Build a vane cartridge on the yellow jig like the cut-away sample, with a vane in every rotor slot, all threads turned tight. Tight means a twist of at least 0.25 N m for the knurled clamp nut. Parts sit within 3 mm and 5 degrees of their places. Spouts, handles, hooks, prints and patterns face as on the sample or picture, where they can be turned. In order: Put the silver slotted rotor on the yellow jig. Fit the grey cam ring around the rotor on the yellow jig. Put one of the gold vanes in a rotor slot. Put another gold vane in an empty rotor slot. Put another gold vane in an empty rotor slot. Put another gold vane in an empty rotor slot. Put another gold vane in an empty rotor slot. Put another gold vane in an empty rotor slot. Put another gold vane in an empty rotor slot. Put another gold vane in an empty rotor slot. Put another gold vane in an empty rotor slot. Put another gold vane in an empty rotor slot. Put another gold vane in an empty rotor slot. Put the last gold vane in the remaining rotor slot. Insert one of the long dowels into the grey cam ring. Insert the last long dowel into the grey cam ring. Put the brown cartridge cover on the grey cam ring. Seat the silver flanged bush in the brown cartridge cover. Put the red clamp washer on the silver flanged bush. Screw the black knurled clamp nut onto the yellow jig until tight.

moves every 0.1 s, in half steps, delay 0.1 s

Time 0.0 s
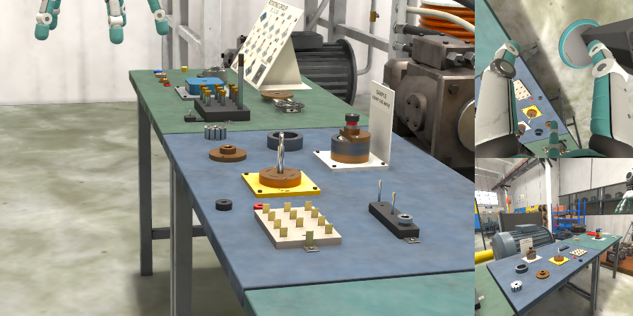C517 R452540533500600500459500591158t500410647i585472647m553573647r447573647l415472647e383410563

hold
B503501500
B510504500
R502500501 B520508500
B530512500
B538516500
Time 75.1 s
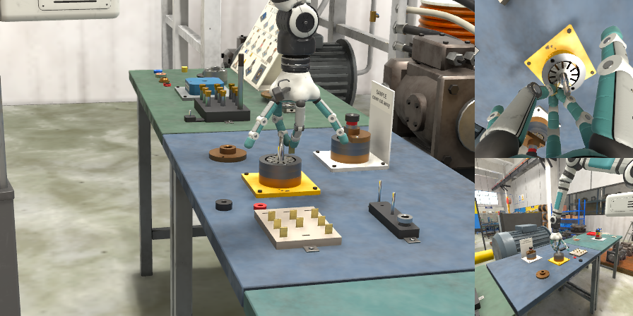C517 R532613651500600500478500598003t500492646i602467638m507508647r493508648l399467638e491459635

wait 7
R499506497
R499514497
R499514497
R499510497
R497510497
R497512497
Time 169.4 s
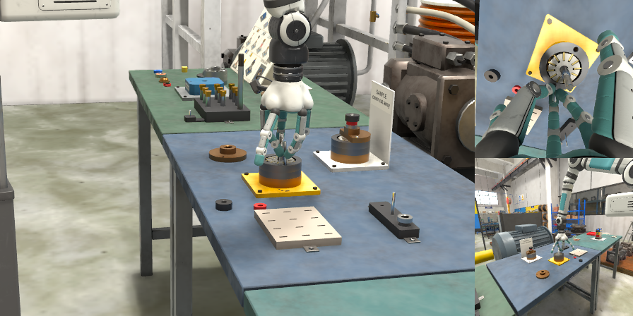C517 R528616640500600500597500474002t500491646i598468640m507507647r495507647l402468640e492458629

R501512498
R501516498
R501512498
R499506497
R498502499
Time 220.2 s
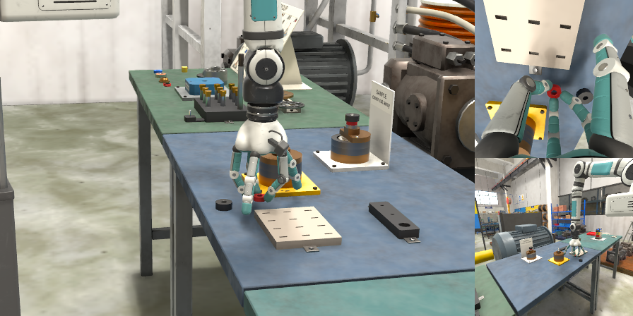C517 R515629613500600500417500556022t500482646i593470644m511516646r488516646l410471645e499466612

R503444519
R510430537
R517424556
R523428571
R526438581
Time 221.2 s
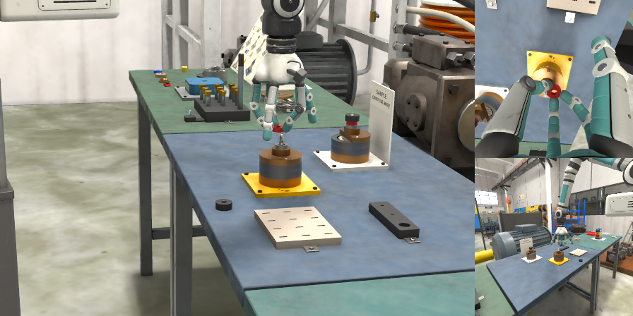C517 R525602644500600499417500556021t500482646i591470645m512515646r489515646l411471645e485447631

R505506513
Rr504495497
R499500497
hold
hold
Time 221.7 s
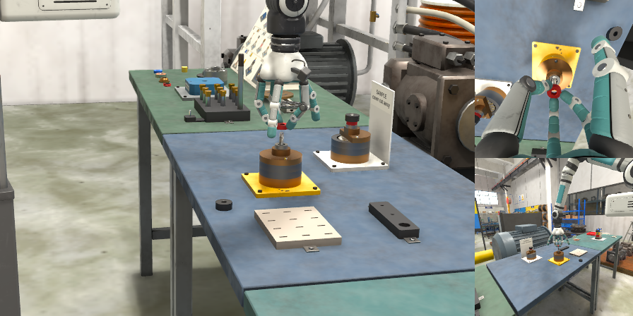C517 R526603649500600500417500556021t500482646i591470645m512515646r489516646l411471645e485448634

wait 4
R498502495
R498508495
R499516497
R499522497
R499526497
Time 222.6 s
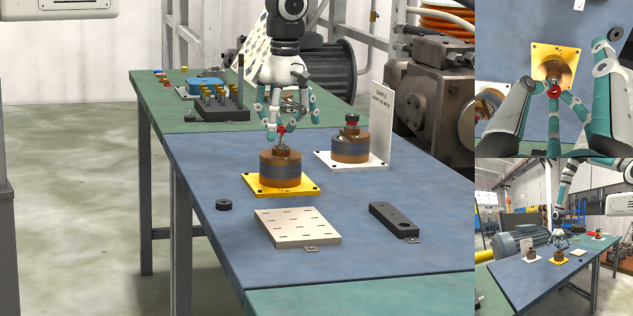C517 R526605649500600500417500556021t500482646i591470645m512515646r489516646l411471645e486450634

R499524497
R499518497
R499510497
hold
hold
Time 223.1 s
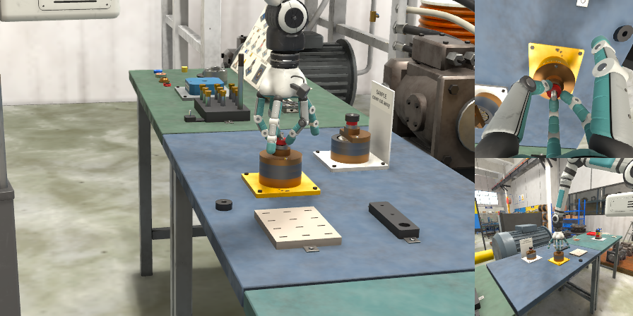C517 R526611649500600500417500556022t500482646i591470645m511516646r489516646l411471645e489455635

hold
Rt500504498m498497499r502497499
Rt500501500m500499500r500499500
Rt500499500m500501500r500501500
R499496497
R499492497t500499499m501501499r500501499
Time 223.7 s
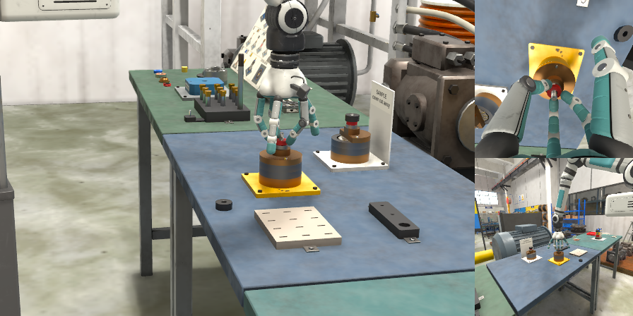C517 R526611649500600500417500556024t500481647i591470645m512517647r488517647l411471645e489455635

R497486497t500499499r499501499
R492474492t500495500i501500499m503504500r497504500l498500499
R484466482500504500500t500490500i511497493m505507500r495507500l488496494
R467476460500510500500t500488501i513496492m507509501r493509501l484495491
R450494439500516500500t500490501i513496492m506508501r494508501l485495490
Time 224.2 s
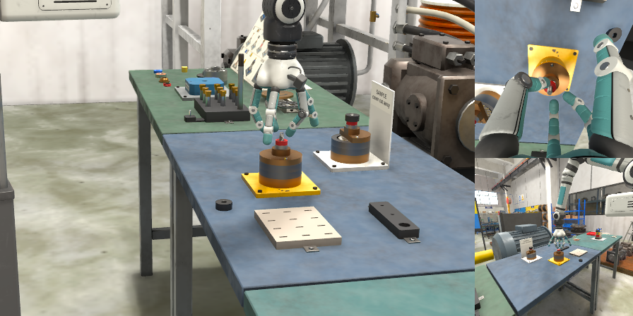C517 R524605646500600500419500558037t500474646i597469641m515521646r484522646l404469642e486450633

R440512428500518500500t500494500i512496491r497505500l490497492
R437526425500518500500t500497500i508497493l491497493
R437538425500520500500i505498495
R438546427500520500500i503499497
R442554433500516500500i504499496l498500498
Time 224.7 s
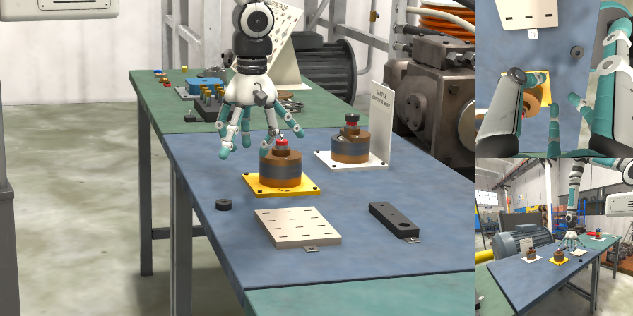C517 R508612627500600500430500572053t500466647i609464633m520528647r480528646l389464630e488448624

R448558438500514500500i503499498l499500499
R460556452500512500500
R474548469500508500500i503499497
R487532485
R493518495
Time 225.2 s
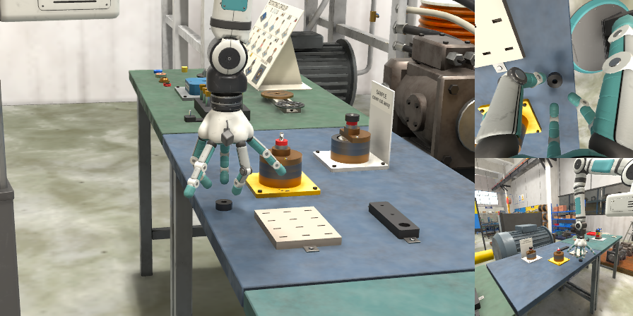C517 R497627614500600500438500579053t500466647i612463630m520528647r480528646l388464629e497461614

hold
hold
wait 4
R500498500
hold
hold
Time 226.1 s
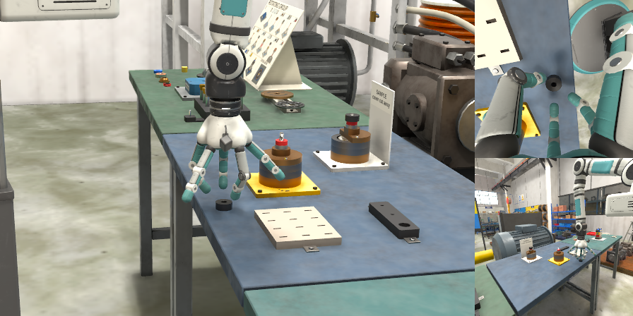C517 R497628614500600500438500579053t500466647i613463629m520528647r480528646l387464629e498463614

hold
R498504499t500504500m497496500r501498501
R499510497t500505500m496495500r502496501
R499522497t500505500m496495499r502496500
R500530496t500505500m496495500r503495500
R499524497t500505500m497495500r503495500
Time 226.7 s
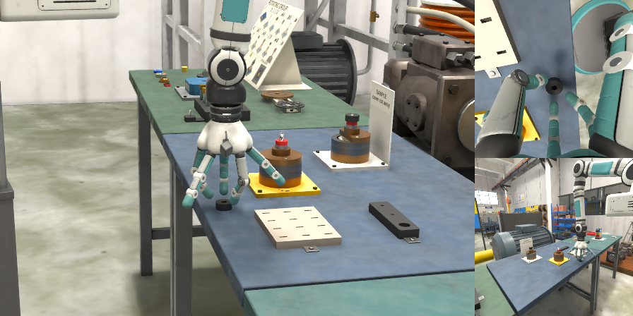C517 R497632614500600500438500579043t500471647i613463629m517523647r482525647l387464629e499466614

R499514497t500505500m497496500r503496500
Rt500505500m497495500r504495500
R498500499t500505500m497495500r504495500
Rt500505500m498497500r504495500
Rt500502499m499498499r501498499
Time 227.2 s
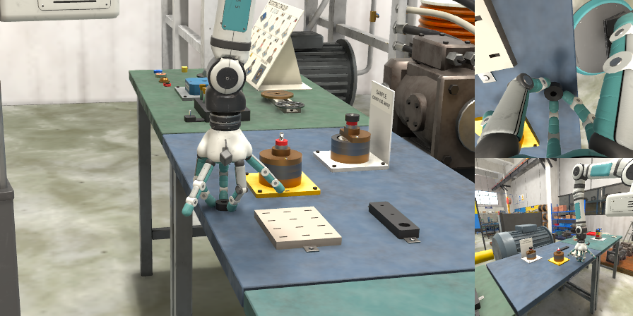C517 R497634614500600500438500579030t500477647i613463629m513518648r486519648l387464629e500470614

Rt500506497i498501502m496495497r503496497l501500501
Rt500510494i494502505m494492495r505493495l506502505
Rt500512494m493490495r506491495
Ri494502505l506502505
R498496499i494502505m493491495l506502505
R498490499i494502505l506502505
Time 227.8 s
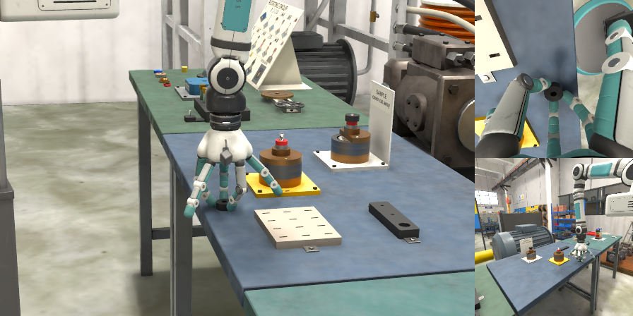C517 R497635614500600500438500579028t500478647i607465634m513517647r487518647l393465634e500470614

R498480499i494502504l506502504
R498474499i494502504m494490494l506502504
R498480499i494502504r506492495l507502504
R500488500i493502504l507502504
R498494499l507502504
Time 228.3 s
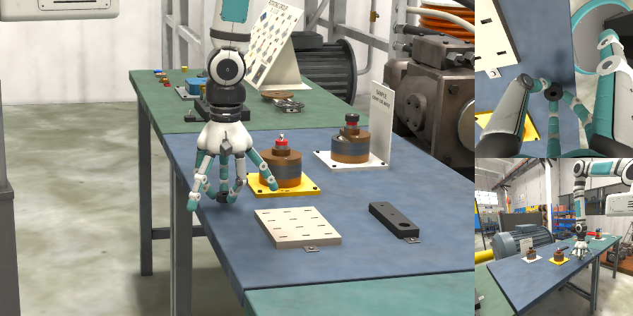C517 R497630614500600500438500579027t500478647i598468641m512517647r487518647l402468641e499466614

hold
Ri496501502m494491495r506493496l504501502
hold
hold
R498492499i498501501l501501500
R498484499
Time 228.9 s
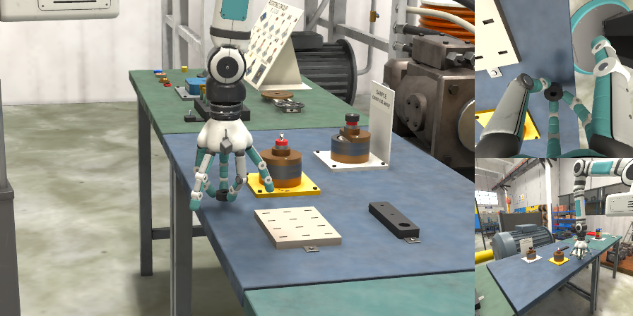C517 R497630614500600500438500579027t500478647i591470645m512517647r487518646l410470645e498465614

R500462500
R505438504500496500500
R513418516500486500500
R525410533500472500500
R539418550500458500500
